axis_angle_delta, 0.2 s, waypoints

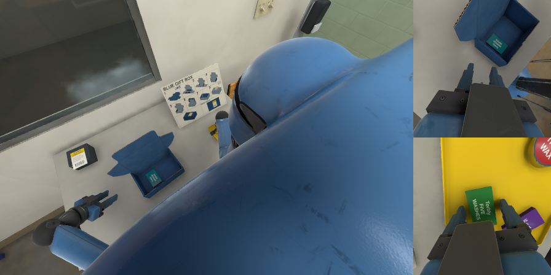R 332 -529 19, 1 -24 -97, -100 -6 0, 80. L 459 175 190, 20 -56 -80, -94 -34 1, 39. Base. Head -49 62. Camera 72 -48 922, 31 -35 -88, -75 -66 0

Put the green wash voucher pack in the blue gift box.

right position: 0.0 0.0 -0.1; rotation: 0.19 -0.96 0.20 0.1; gripper: 4.0
left position: 0.0 0.0 0.0
base: 0.0 0.0 0.0
head: 0.2 0.0
